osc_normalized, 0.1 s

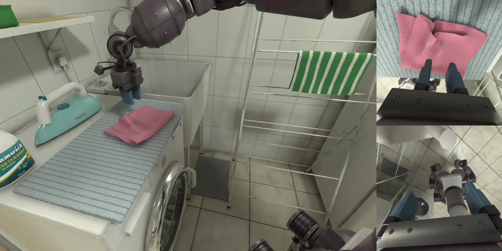R 454 73 1069, 0 0 -100, 0 -100 0, 94. L -342 715 970, 0 -1 -100, 80 59 -1, 30. Camera -451 108 1260, 39 72 -58, 87 -49 -2

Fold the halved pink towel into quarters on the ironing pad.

[0.000, 0.000, 0.000, 0.000, 0.000, 0.000, -1.00, -0.063, -0.009, -0.042, -0.002, -0.002, -0.099, 0.70]
